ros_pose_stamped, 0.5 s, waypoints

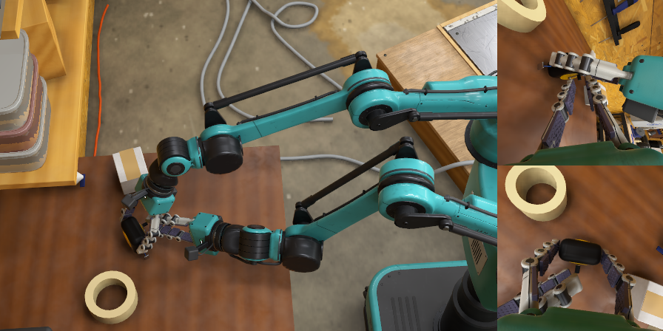R 898 -16 46, 45 22 -87, 45 -89 0, 81. L 844 -23 66, 86 -40 -32, 18 -35 92, 21. Camera 632 862 1728, 0 -53 -85, -100 5 -3
right_pose: {position: {x: 0.8981, y: -0.0163, z: 0.0458}, orientation: {x: -0.940, y: -0.221, z: -0.251, w: 0.060}}
right_gripper: {position: 0.0808}
left_pose: {position: {x: 0.8444, y: -0.0233, z: 0.0659}, orientation: {x: 0.732, y: 0.350, z: 0.370, w: 0.452}}
left_gripper: {position: 0.0211}

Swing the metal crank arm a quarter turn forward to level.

right_pose: {position: {x: 0.8985, y: -0.0161, z: 0.0448}, orientation: {x: -0.940, y: -0.222, z: -0.252, w: 0.060}}
right_gripper: {position: 0.0660}
left_pose: {position: {x: 0.8555, y: -0.0284, z: 0.0618}, orientation: {x: 0.732, y: 0.350, z: 0.371, w: 0.452}}
